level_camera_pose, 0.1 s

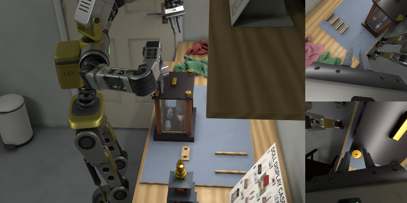R -39 915 1511, 0 100 0, 89 0 46, 36. L 81 830 1978, 19 87 -46, -92 0 -38, 20. Base. Camera 1186, -3 54 84, 100 6 0
R490729628500600500589500546036 L520708745519587454408500462020 B500500500

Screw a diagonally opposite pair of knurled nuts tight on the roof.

R490724628500600500586500550036 L520708744
